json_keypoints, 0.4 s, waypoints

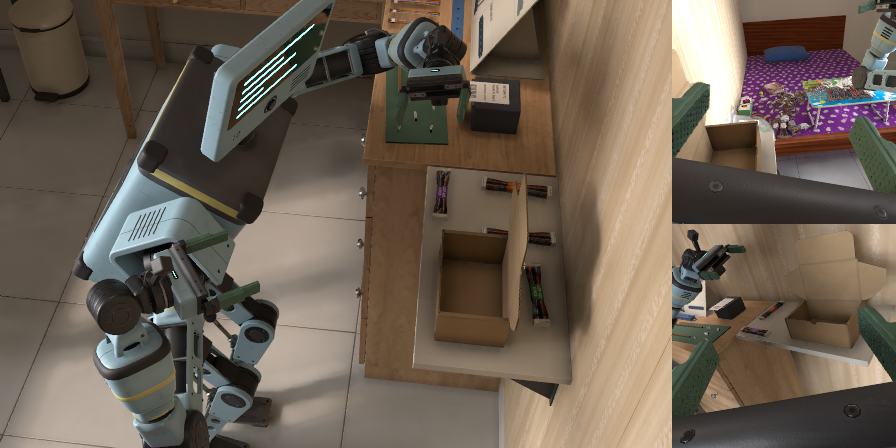R 230 -367 314, 75 65 -7, 65 -76 -6, 110. L 496 74 302, -3 -100 -7, -96 4 -28, 110. Base. Camera 558 -1252 1417, -12 67 -74, 98 19 1
{"right": {"points": [138.9, -445.4, 322.2, 187.3, -317.9, 317.2, 271.8, -416.5, 310.0]}, "left": {"points": [499.4, 194.0, 310.4, 434.0, 77.1, 284.1, 558.7, 71.5, 320.1]}, "base": [0.0, 0.0, 0.000]}

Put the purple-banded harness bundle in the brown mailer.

{"right": {"points": [139.1, -445.4, 322.2, 187.4, -317.9, 317.3, 271.9, -416.5, 310.0]}, "left": {"points": [499.5, 194.0, 310.4, 434.1, 77.1, 284.2, 558.9, 71.4, 320.2]}, "base": [31.3, -62.3, 0.034]}
